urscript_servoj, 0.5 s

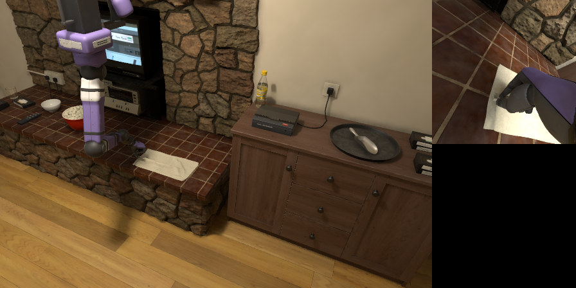R joints -25 -31 107 27 -45 12, 241 23 43, -7 2 -100, 98 -20 -7, 0, tips 16 42 124, 17 55 121, 6 38 87, -8 31 79, -18 32 70. Torso joints 164. Base. Camera -982 -1120 1241, 75 35 -56, 44 -90 3
servoj([-0.4383, -0.5497, 1.8703, 0.4705, -0.7804, 0.2108])
rq_move(255)
set_thumb([0.016, 0.042, 0.124])
set_index([0.017, 0.055, 0.121])
set_middle([0.006, 0.038, 0.087])
set_ring([-0.008, 0.031, 0.079])
set_little([-0.018, 0.032, 0.070])
set_torso([0.164])
set_base([0.000, 0.000, 0.0000])

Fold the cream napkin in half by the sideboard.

servoj([-0.4587, -0.5776, 1.8776, 0.4603, -0.7634, 0.2228])
set_thumb([0.017, 0.066, 0.112])
set_index([0.020, 0.036, 0.113])
set_middle([0.007, 0.036, 0.083])
set_ring([-0.008, 0.030, 0.072])
set_little([-0.016, 0.031, 0.064])
